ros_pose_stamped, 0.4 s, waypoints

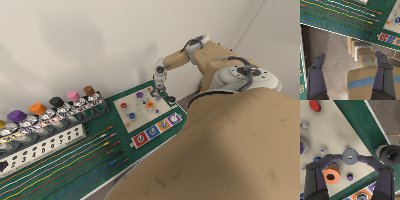R 363 -509 48, 7 -11 -99, -85 -53 0, 36, tips 0 -26 130, 0 26 131. L 294 183 448, 0 0 -100, 0 -100 0, 126, tips 0 75 146, 0 -74 147. Base. Head -49 51. Camera 68 -60 666, 41 -48 -77, -76 -65 0
right_pose: {position: {x: 0.3625, y: -0.5092, z: 0.0482}, orientation: {x: 0.873, y: -0.484, z: 0.058, w: 0.032}}
right_gripper: {position: 0.0360}
right_thumb: {thumb_x: 0.0000, thumb_y: -0.0261, thumb_z: 0.1302}
right_index: {index_x: 0.0000, index_y: 0.0265, index_z: 0.1307}
left_pose: {position: {x: 0.2944, y: 0.1825, z: 0.4481}, orientation: {x: -1.000, y: 0.000, z: 0.001, w: 0.000}}
left_gripper: {position: 0.1261}
left_thumb: {thumb_x: 0.0000, thumb_y: 0.0746, thumb_z: 0.1460}
left_index: {index_x: 0.0000, index_y: -0.0740, index_z: 0.1466}
base: {forward: 0.0000, left: 0.0000, turn_left: 0.000}
head: {pan: -0.861, tilt: 0.883}

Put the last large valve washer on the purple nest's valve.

right_pose: {position: {x: 0.2756, y: -0.4820, z: 0.0826}, orientation: {x: 0.873, y: -0.484, z: 0.055, w: 0.032}}
right_gripper: {position: 0.0210}
right_thumb: {thumb_x: 0.0000, thumb_y: -0.0201, thumb_z: 0.1282}
right_index: {index_x: 0.0000, index_y: 0.0175, index_z: 0.1276}
left_pose: {position: {x: 0.2944, y: 0.1833, z: 0.4480}, orientation: {x: -1.000, y: 0.000, z: 0.000, w: 0.000}}
base: {forward: 0.0003, left: -0.0001, turn_left: 0.000}
head: {pan: -0.860, tilt: 0.882}
